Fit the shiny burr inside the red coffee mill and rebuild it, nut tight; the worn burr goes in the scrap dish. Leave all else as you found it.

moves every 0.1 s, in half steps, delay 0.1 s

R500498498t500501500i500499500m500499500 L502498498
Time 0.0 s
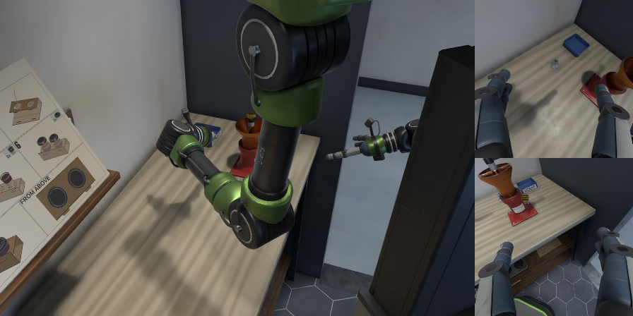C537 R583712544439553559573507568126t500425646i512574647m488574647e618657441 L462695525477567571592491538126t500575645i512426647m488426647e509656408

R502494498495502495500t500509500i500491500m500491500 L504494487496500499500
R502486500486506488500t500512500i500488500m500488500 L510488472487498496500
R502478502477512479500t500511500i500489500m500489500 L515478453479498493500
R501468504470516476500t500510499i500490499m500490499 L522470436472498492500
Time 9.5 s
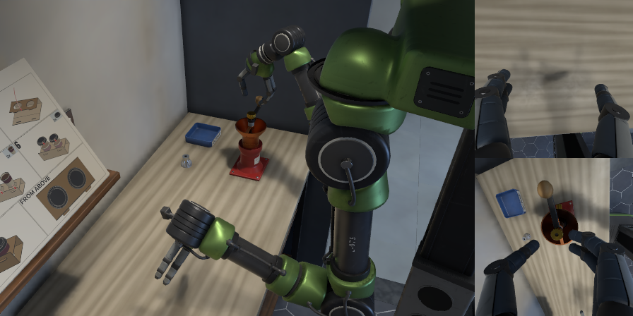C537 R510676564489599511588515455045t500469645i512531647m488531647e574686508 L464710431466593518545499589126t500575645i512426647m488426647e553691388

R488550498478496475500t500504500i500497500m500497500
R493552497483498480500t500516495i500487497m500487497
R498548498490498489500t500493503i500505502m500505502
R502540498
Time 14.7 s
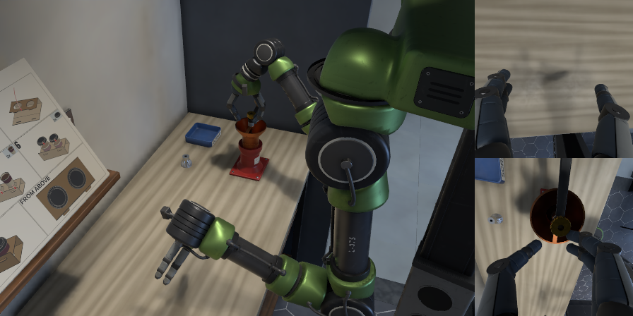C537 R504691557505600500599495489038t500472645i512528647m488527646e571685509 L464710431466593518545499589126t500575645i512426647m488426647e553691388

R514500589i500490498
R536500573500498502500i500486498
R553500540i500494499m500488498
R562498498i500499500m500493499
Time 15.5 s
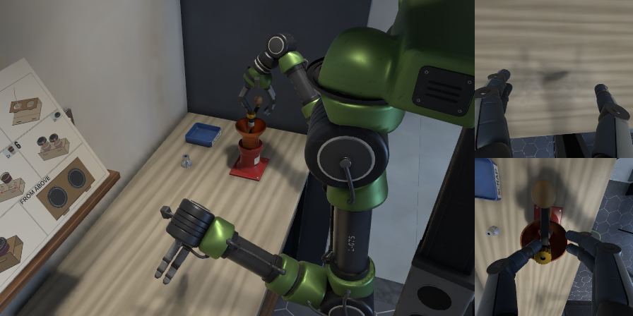C537 R514690567504600501599496489039t500470645i512526646m488526646e575685512 L464710431466593518545499589126t500575645i512426647m488426647e553691388

R466502422t500512499
R451498447t500514498
R446496488t500505499
R448500532t500501500
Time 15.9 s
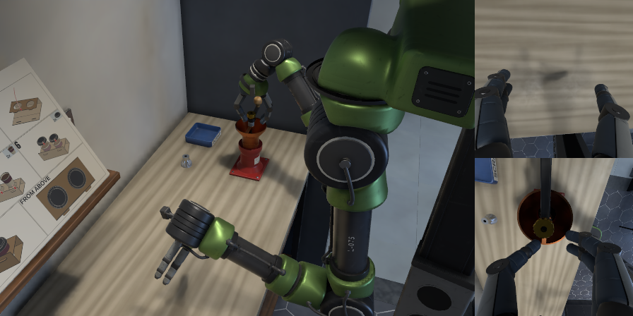C537 R509691555504600500599496489038t500472645i512526646m488527646e574687506 L464710430466593518545499589126t500575645i512426647m488426647e553691388

R466502568t500498500
R490500589
R514498589t500499500
R537498571i500486499
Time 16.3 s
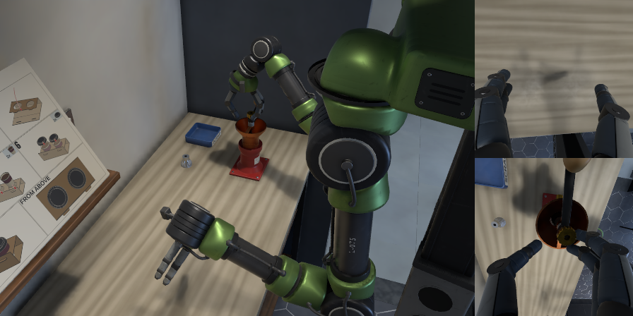C537 R503691563505600499599494489045t500473645i512538648m488530647e569683512 L464710430466593518545499589126t500575645i512426647m488426647e553691388

R553500538i500494500m500487499
R564500496i500499500
R556498459m500498500
R538496431
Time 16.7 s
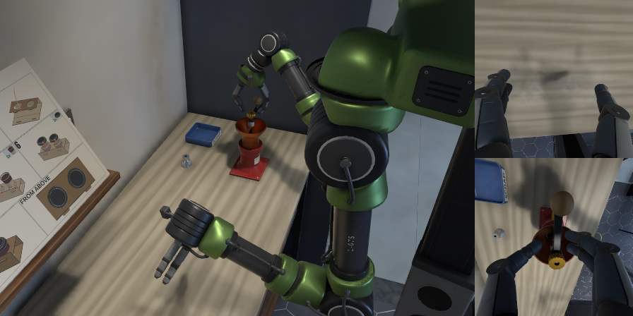C537 R510691571504600499599495489037t500472645i512526647m488526647e572683515 L464710431467593517545499589126t500575645i512426647m488426647e553691388

R510496422
R483500420m500501500
R466502424t500512499
R451498447t500513499
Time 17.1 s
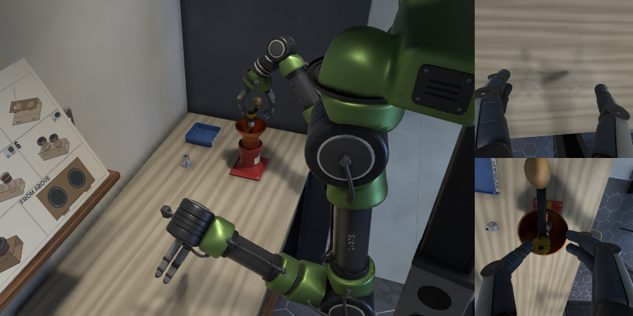C537 R513691561504600500599496489047t500462646i512527647m488526647e575686508 L464710431466593517545500589126t500575645i512426647m488426647e553691388

R446496488t500505500
R448500532t500501500
R466502568t500498500
R490500589
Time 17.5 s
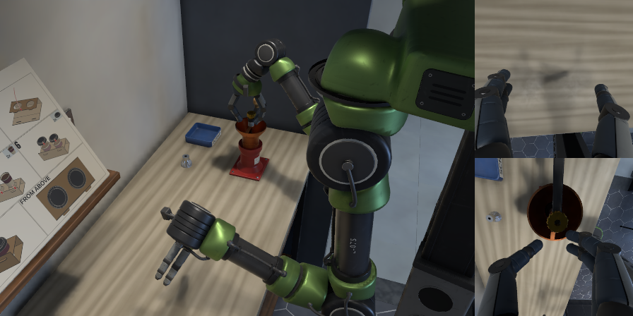C537 R504690556505600500599495489036t500474645i512527647m488527647e571685508 L465710430466592518545499589126t500575645i512426647m488426647e553691388

R516498589i500491499
R538498573i500485498
R553500538i500494499m500487498
R562500496i500499500m500493499
